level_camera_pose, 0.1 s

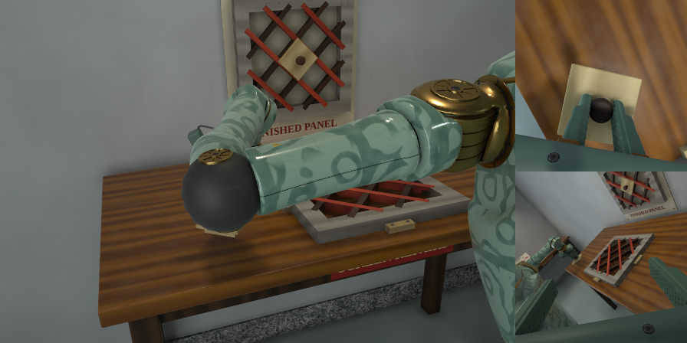R 810 155 879, -95 15 27, 31 39 87, 110. L -84 398 774, -29 95 11, 37 0 93, 25. Base. Camera 484, -2 38 92, 100 5 0
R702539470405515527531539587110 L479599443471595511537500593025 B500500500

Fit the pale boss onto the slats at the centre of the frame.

L489596451471595512538500592000
